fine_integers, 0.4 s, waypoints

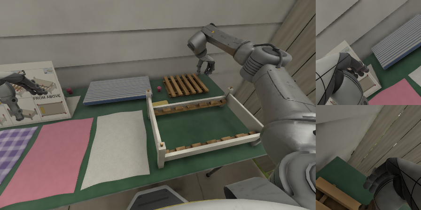R 754 -465 104, 0 0 -100, 0 -100 0, 33, tips 15 26 134, 25 75 135, 6 75 135, -11 76 131. L 492 353 232, 0 0 -100, -100 0 0, 104, tips 9 10 133, 25 -112 135, 6 -113 135, -11 -113 131. Base. Head -12 46. Camera 134 -16 508, 68 -14 -72, -21 -98 0
75412,-46510,10400,31413,75,1,3311,1452,2602,13418,2475,7518,13534,640,7547,13519,-1122,7619,13135,49204,35277,23222,22199,-22196,-14,10370,877,992,13309,2491,-11246,13485,650,-11257,13531,-1139,-11316,13132,0,0,0,-2084,8017

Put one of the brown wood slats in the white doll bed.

76267,-46995,2663,31412,-68,-19,3334,1431,2629,13424,2471,7496,13581,637,7549,13587,-1126,7632,13140,49211,35264,23221,22201,-22200,-11,10370,877,992,13309,2491,-11246,13485,650,-11257,13531,-1139,-11316,13132,6,-5,0,-2072,8017
